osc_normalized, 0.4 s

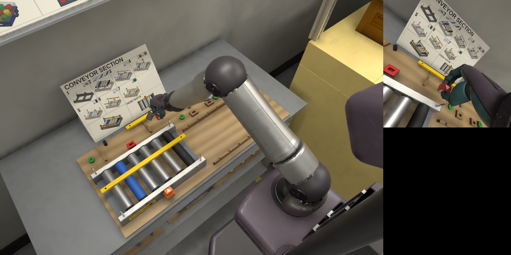R 664 100 162, 6 0 -100, 100 1 6, 14, tips 15 33 124, 23 62 125, 7 62 126, -11 42 56, -22 41 51. Base. Camera 8 420 1130, 44 -33 -83, -61 -79 -1

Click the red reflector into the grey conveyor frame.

[-0.001, 0.572, -0.037, 0.000, 0.000, 0.000, 1.00, 0.000, 0.000, 0.000, 0.000, 0.000, 0.000, 0.000, 0.000, 0.000, 0.000, 0.000, 0.000, 0.000, 0.000, 0.000, 0.000, 0.000, 0.000]
